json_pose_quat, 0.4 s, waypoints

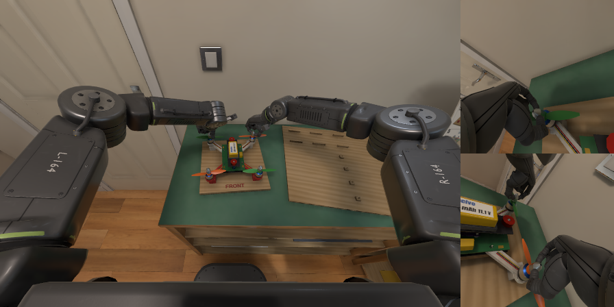R 643 -102 91, -1 0 -100, 71 71 0, 5, tips 15 25 90, 15 50 91, 6 37 56, -8 33 51, -18 33 46. L 633 92 91, 0 0 -100, -82 -57 0, 5, tips 15 -25 90, 16 -50 92, 6 -36 55, -8 -33 51, -18 -33 46. Base. Head 0 50. Camera 133 -1 566, 64 0 -77, 0 -100 0
{"right": {"position": [0.643, -0.102, 0.091], "rotation": [0.003, -0.383, -0.924, 0.000], "gripper": 0.005, "thumb": [0.015, 0.025, 0.090], "index": [0.015, 0.050, 0.091], "middle": [0.006, 0.037, 0.056], "ring": [-0.008, 0.033, 0.051], "little": [-0.018, 0.033, 0.046]}, "left": {"position": [0.633, 0.092, 0.091], "rotation": [0.001, -0.886, 0.464, -0.002], "gripper": 0.005, "thumb": [0.015, -0.025, 0.090], "index": [0.016, -0.050, 0.092], "middle": [0.006, -0.036, 0.055], "ring": [-0.008, -0.033, 0.051], "little": [-0.018, -0.033, 0.046]}, "base": [0.000, 0.000, 0.000], "head": [0.002, 0.871]}

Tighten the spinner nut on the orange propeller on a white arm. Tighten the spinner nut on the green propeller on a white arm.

{"right": {"position": [0.645, -0.100, 0.091], "rotation": [0.002, -0.383, -0.924, 0.000], "gripper": 0.000, "thumb": [0.016, 0.037, 0.085], "index": [0.017, 0.040, 0.085], "middle": [0.006, 0.037, 0.053], "ring": [-0.008, 0.034, 0.049], "little": [-0.017, 0.033, 0.044]}, "left": {"position": [0.630, 0.093, 0.090], "gripper": 0.000, "thumb": [0.016, -0.033, 0.087], "index": [0.017, -0.042, 0.088], "middle": [0.006, -0.037, 0.053], "ring": [-0.008, -0.034, 0.048], "little": [-0.018, -0.033, 0.044]}}
